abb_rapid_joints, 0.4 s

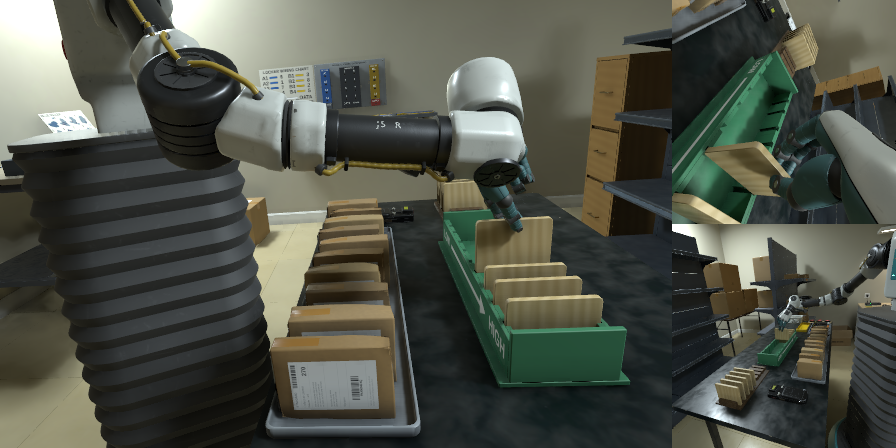R joints 8 54 65 -82 60 72, 472 -470 886, 41 -15 -90, 44 90 5, 3, tips 15 38 124, 24 56 125, 7 56 125, -10 43 56, -22 42 51. Torso joints 381. Base. Camera 39 -931 1093, 32 90 -31, 93 -36 -9
MoveAbsJ [7.5,54.4,65.2,-82.0,59.6,72.5], vmax, fine, tool0;
g_MoveTo 3.2;
Set_thumb [14.7,37.8,124.3];
Set_index [24.3,55.7,125.4];
Set_middle [6.6,56.3,125.5];
Set_ring [-9.8,43.1,55.7];
Set_little [-21.8,42.0,51.1];
Set_torso [380.9];
Set_base [0.0,0.0,0.0];

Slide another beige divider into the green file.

MoveAbsJ [7.6,53.6,64.5,-82.3,59.4,71.7], vmax, fine, tool0;
g_MoveTo 0.0;
Set_thumb [16.4,52.2,119.3];
Set_index [21.8,49.2,122.5];
Set_middle [5.9,49.4,122.4];
Set_ring [-10.0,43.3,55.5];
Set_little [-21.1,41.2,51.8];
